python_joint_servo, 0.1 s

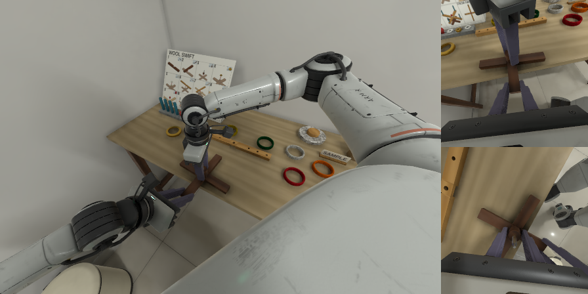R joints 93 38 -103 107 -91 78 -158, 431 -146 34, 0 1 -100, -73 68 0, 41. L joints 57 33 -83 123 -137 56 27, 389 -57 19, 29 -60 -75, -90 -43 0, 29. Torso joints 301. Base. Head -32 47. Camera 138 -42 490, 58 -36 -73, -52 -85 0
right.servo_j([1.620, 0.656, -1.800, 1.866, -1.592, 1.362, -2.753])
right.gripper.move(0.041)
left.servo_j([0.989, 0.584, -1.452, 2.138, -2.396, 0.977, 0.467])
left.gripper.move(0.029)
torso.move(0.301)
base.move(0.000, 0.000, 0.000)
head.move(-0.550, 0.818)

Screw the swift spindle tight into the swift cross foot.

right.servo_j([1.619, 0.657, -1.799, 1.868, -1.592, 1.363, -2.799])
right.gripper.move(0.001)
left.servo_j([0.989, 0.585, -1.452, 2.139, -2.398, 0.976, 0.468])
left.gripper.move(0.021)
head.move(-0.548, 0.818)
